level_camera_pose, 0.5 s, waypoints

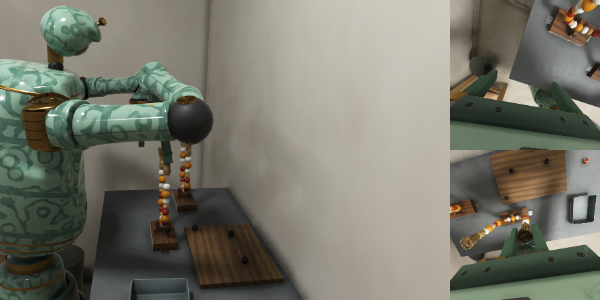R -138 306 1062, 15 99 4, 23 0 -97, 27. L -305 369 1493, 0 100 -1, 36 -1 -93, 110. Base. Camera 583, 1 25 97, 100 -6 0
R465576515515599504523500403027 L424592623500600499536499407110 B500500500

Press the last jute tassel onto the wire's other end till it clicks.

R465578516515599504523500403000
